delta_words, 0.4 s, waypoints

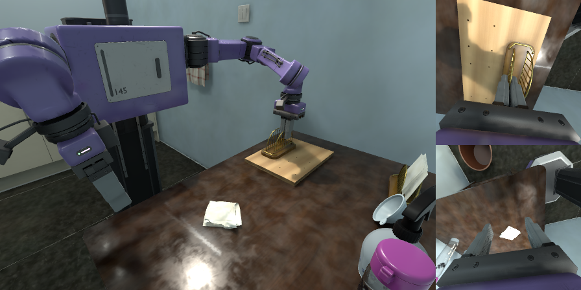R -185 240 308, 20 97 15, -60 0 80, 69. L 242 332 734, 0 100 0, -68 0 73, 7. Base. Camera 419, -1 45 89, 100 1 0

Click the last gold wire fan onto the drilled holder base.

R right 0 tipaway 0 L down 4 close 7
